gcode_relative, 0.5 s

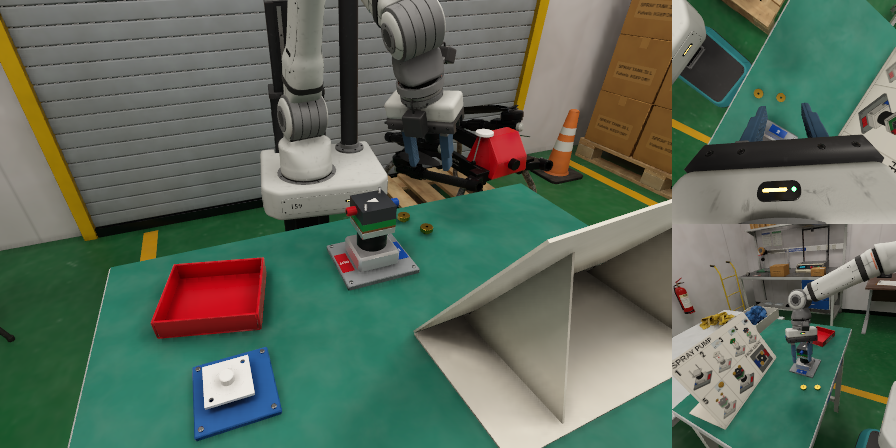R 476 183 158, -14 27 -95, 69 72 10, 49. Camera 1066 -76 445, -82 13 -55, 17 99 -3

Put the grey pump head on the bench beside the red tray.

G91 G1 X24.9 Y-50.6 Z9.3 A6.6 B8.0 C-16.8 S80.1
